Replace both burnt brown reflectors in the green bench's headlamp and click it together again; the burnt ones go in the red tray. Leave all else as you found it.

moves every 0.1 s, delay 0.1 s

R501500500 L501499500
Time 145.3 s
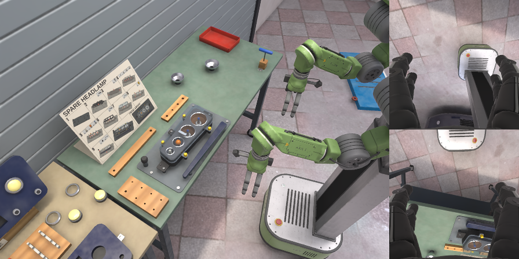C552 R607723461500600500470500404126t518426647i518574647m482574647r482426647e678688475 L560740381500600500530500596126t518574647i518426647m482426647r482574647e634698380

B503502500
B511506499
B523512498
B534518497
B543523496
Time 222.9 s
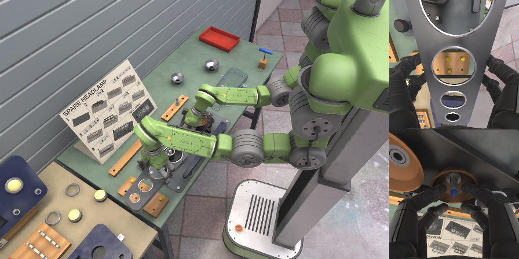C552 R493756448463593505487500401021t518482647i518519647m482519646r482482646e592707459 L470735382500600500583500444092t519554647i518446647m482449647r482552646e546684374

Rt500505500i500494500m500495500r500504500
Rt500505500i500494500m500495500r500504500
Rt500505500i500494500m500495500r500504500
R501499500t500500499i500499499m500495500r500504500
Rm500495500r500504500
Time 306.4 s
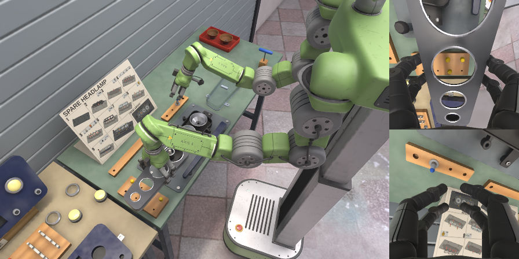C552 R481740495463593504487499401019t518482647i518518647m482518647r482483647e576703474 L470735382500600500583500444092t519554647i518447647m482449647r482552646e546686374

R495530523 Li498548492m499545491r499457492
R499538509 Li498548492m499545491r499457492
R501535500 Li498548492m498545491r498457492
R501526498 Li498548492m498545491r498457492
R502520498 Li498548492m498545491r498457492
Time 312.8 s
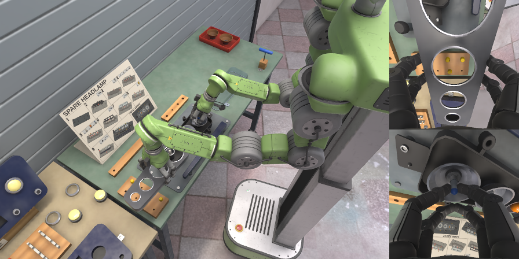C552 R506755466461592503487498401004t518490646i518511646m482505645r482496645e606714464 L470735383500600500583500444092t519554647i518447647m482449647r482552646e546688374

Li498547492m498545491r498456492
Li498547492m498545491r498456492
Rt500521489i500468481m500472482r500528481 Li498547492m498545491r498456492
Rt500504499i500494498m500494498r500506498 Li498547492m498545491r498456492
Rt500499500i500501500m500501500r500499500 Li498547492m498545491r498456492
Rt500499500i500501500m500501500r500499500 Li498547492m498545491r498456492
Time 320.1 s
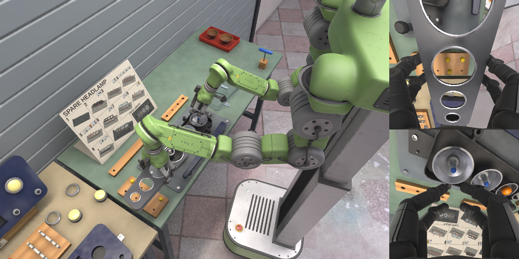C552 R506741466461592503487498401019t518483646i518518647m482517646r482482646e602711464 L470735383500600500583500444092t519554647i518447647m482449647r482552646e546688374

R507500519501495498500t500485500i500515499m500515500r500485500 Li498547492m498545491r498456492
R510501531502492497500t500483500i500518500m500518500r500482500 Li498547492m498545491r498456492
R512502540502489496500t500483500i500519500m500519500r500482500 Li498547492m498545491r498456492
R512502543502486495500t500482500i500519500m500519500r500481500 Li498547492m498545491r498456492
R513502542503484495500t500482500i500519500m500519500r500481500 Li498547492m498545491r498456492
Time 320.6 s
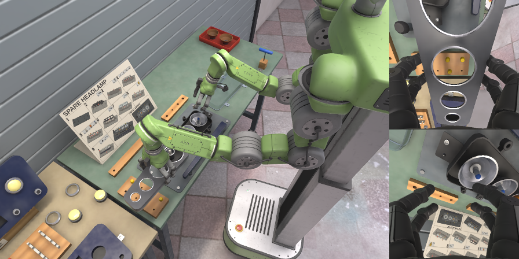C552 R511742483467594499504501400070t518457647i518543647m482543647r482458647e602710467 L471735383500600500583500444092t519554647i518447647m482449647r482552646e546688374

R513501538503484495500t500482500i500518500m500519500r500481500 Li498547492m498545491r498456492
R513501535504484495500t500484500i500517500m500517500r500483500 Li498547492m498545491r498456492
R514500533504484495500 Li498547492m498545491r498456492
R515500531503484494500 L502499503i498547492m498545491r498456492
R517501529503484494500 L505500510i498547492m498545491r498456492
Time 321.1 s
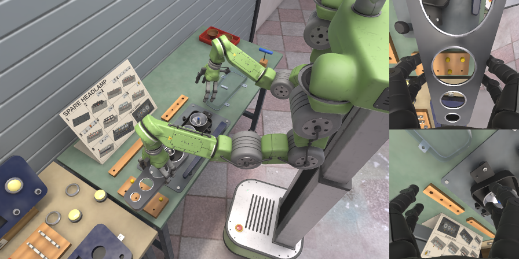C552 R517743500476597496531504405113t518435647i518564647m482564647r482436647e599707470 L470735383500600500583500444092t519554647i518447647m482449647r482552646e546688374

R518501528504484494500 L509501519i498547492m498545491r498456492
R520501527504484494500 L514501532i498547492m498545491r498456492
R522501526503484495500 L518502542i498547492m498545491r498456492
R524501526503484495500 L520502547i498547492m498544491r498456492
R526501526503484495500 L521503548i498547492m498545491r498456492
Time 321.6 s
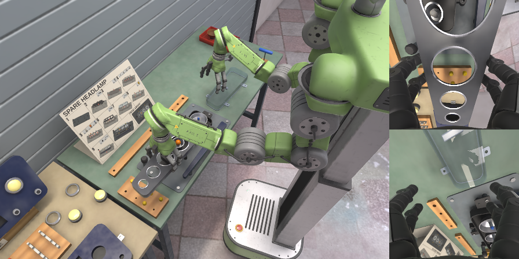C552 R528744515487599495558504419114t518435647i518565647m482565647r482435647e597703475 L477736398500600499583500444092t519554647i518447647m482449647r482552646e550688378

R529501527504484494500 L521503549501500500500i498547492m498545491r498456492
R532502528504484494500 L521504549i498547492m498545491r498456492
R535504529503484494500 L520503549i498547492m498544491r498456492
R533509527503486495500 L520502548i498547492m498544491r498456492
R525520520502491497500 L520502548i498547492m498545491r498456492
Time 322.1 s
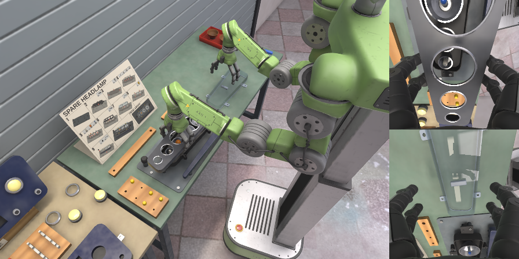C552 R547746532499600499581500441114t518435647i518565647m482565647r482435647e600699478 L489738428500600499583500444092t519554647i518447647m482449646r482552646e554687387

R516527512e502504500 L519506545i498547492m498544491r498456492e499503517
R508524505501499499500e503507499 L516513539t501467497i498547492m498544491r498456492e499503510
R502516500 L512519528502501500500i498547492m498544491r498456492
R500507498e500503500 L506520514i498547492m498544491r498456492e500510505
R500501498e500501499 L503516503501500500500i498547492m498544491r498456492e500507501
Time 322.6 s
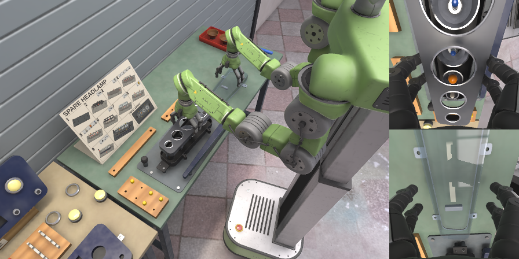C552 R551757535500600499583499444114t518435647i518565647m482565647r482435647e601702478 L496745446500600500583500444092t519554647i518446647m482449646r482552646e554687394

L501508498i498547492m498544491r498456492
Li498547492m498544491r498456492
Li498547492m498544491r498456492
Li498547492m498544491r498456492
Li498547492m498544491r498456492
Li498547492m498544491r498456492
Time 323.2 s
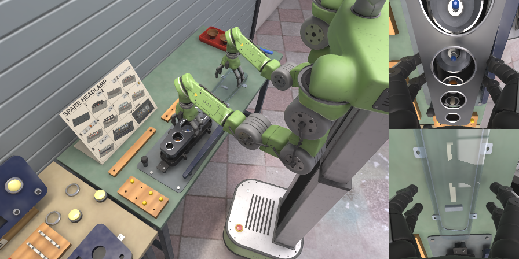C552 R551757535500600500583500444114t518435647i518565647m482565647r482435647e601702477 L496748446500600501583501444092t519554647i518446647m482449646r482552646e554689394

Li498547492m498544491r498456492
R500499498 Li498547492m498544491r498456492
Li498547492m498544491r498456492
Li498547492m498544491r498456492
Li498547492m498544491r498456492
L500500499i498547492m498544491r498456492
R501504499 L500503499i498547492m498544491r498456492
R501511499 L500507499500500499500i498547492m498544491r498456492
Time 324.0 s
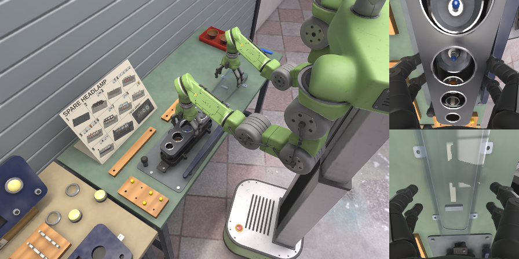C552 R550757535500600500583500444114t518435647i518565647m482565647r482435647e601702477 L496749446500600501583501444092t519554647i518446647m482449646r482552646e554689394

R501517499 L501509499i498547492m498544491r498456492
R501519499 L501509499i498547492m498544491r498456492
R501518500 L501509499i498547492m498544491r498456492
R501516499 L501509499i498547492m498544491r498456492
R501510499 L501509499t499468497i498547492m498544491r498456492
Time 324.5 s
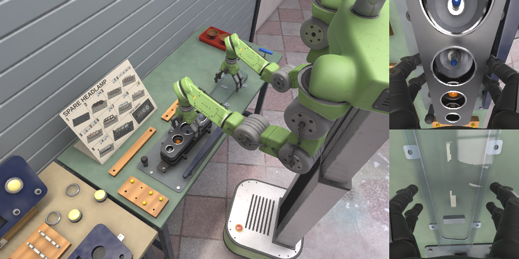C552 R550767535500600500583499444114t518435647i518565647m482565647r482435647e601705477 L496754446501600501583500444092t519554647i518446647m482449646r482552646e554691394

R501503499 L501509499i498547492m499544491r499456492
L500508499i499547492m499544491r499456492
L501508499i499547492m499544491r499456492
L501504499i498547492m499544491r499456492
Li498547492m499544491r499456492
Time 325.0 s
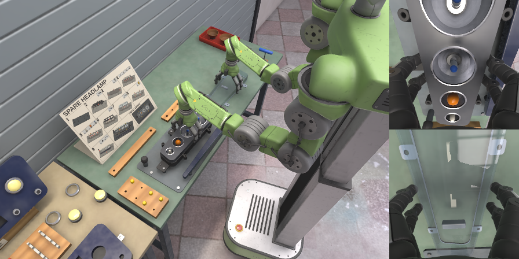C552 R551768535500600500583500444114t518435647i518565647m482565647r482435647e602706477 L496759446501600501583500444092t519554647i518447647m482449646r482552646e554693395

Li498547492m499544491r498456492
Li498547492m498544491r498456492
Rt500503500m500499500 Lt500472499i499541495m499538494r499462495
Rt500506500i500496500m500496500r500504500 L500500499t500488500i499517500m499517499r499484500
Lt500501500i500499500m500500501r500501500
Rm500496500 Lt500501500m500499500
Rt500497500i500497500m500496500r500504500 Lt500502500i500499500m500499500r500501500
Ri500497500m500496500 Lt500502500i500499500m500499500r500502500
Ri500497500m500496500r500504500 Lt500504500i500496500m500496500r500504500
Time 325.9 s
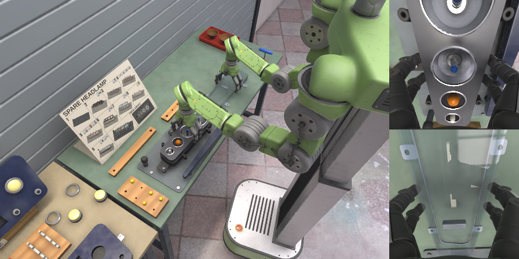C552 R551768535500600500583500444106t518438647i518561647m482559647r482440647e602706477 L496759446501600501583500444097t519557647i518444647m482446646r482555646e554693394

Ri500502500m500496500r500504500 Li500494500m500494500r500505500
Rt500502500i500501500m500499500r500499500 Lt500502500i500496500m500496500r500503500
Rt500514501i500483501m500483501r500517501 Lt500499500i500499500
Rt500529500i500460498m500462497r500538498 Lt500499500i500502500
Rt500540497i500443490m500444489r500557490
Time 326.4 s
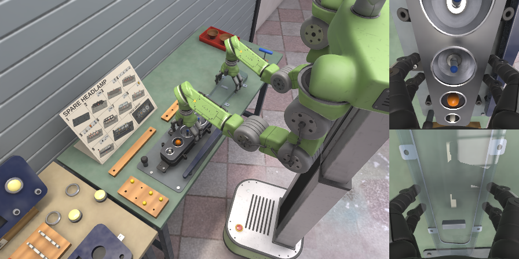C552 R551769535500600500583500444100t518441647i518558647m482556647r482443647e602706477 L496759446501600501583500444103t519559647i518440647m482441647r482559646e554693395

L501499499
Rm500445489 L501495499
L501490499
L501486499
L501484499
L501485498
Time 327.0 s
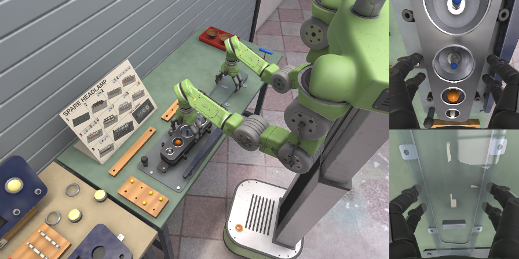C552 R551769535500600500583500444100t518442647i518558647m482555647r482444647e602706477 L496755446501600501583500444103t519559647i518441647m482441647r482559646e554692394

L501487498
L500492499
L500496499
hold
hold
